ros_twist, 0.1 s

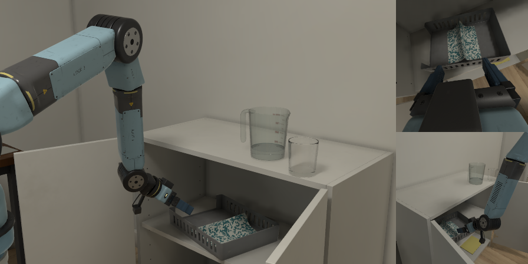R 335 -735 601, -17 -76 -63, -98 22 0, 94. Camera -685 247 1205, 67 -70 -24, -73 -69 -1

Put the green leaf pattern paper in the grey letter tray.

twist: {linear: {x: 0.042, y: 0.189, z: 0.078}, angular: {x: 0.02, y: -0.02, z: 0.03}}
gripper: {position: 0.094}
